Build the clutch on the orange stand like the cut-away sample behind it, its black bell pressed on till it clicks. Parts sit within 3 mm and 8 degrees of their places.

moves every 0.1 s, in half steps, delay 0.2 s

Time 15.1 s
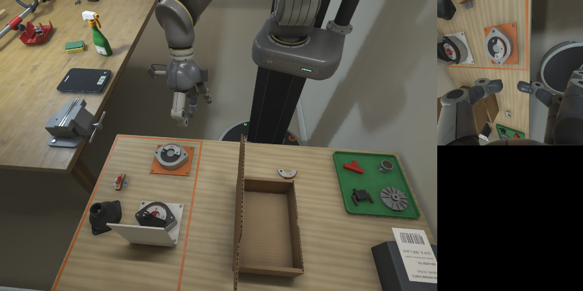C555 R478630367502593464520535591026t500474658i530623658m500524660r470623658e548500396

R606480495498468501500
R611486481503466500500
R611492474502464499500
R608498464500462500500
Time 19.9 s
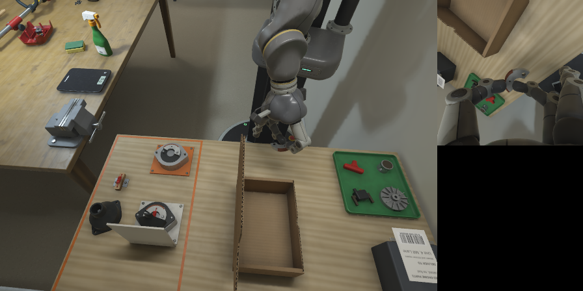C555 R545633347522593471454536581010t500481658i530604672m500514661r470600674e565491415

R396458545494516505500i500496502
R388476537498518507500i500498501r500498500
R382488526499518508500
R378502511499518508500i500499500r500498501
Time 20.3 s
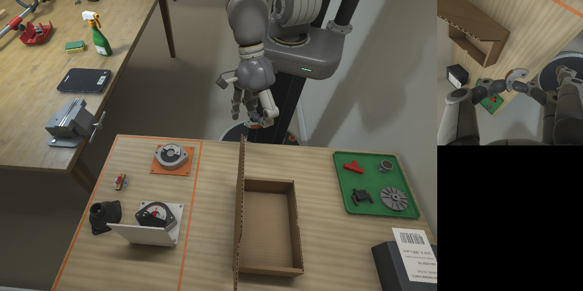C555 R524622357518589459464545582010t500481658i530599675m500514661r470598675e552487437

R377512500498518507500
R385518487499516506500
R395522477502514506500i500498501r500498500
R403528471511512504500
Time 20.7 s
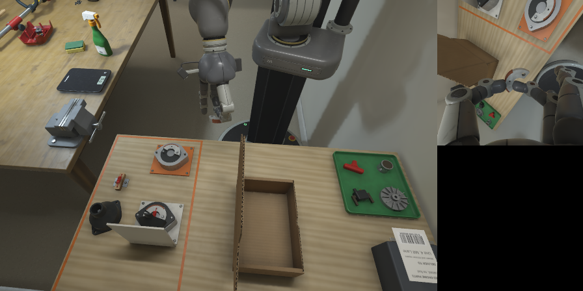C555 R497622359508589455473545585010t500481658i530597675m500514661r470596676e552488425

R406534461528510504500e469552393
R412544453541510504500e461560402
R420552453546508505500e460572400
R436556461544506505500e465578406
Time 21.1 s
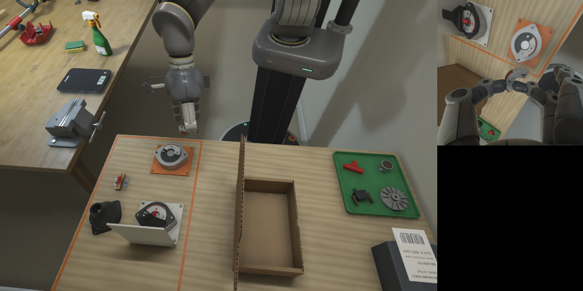C555 R476629352503595469479531593010t500481658i530596676m500514661r470594676e547498399

R454558472531504504500
R471552484518502504500
R486538495508502501500
R496522501
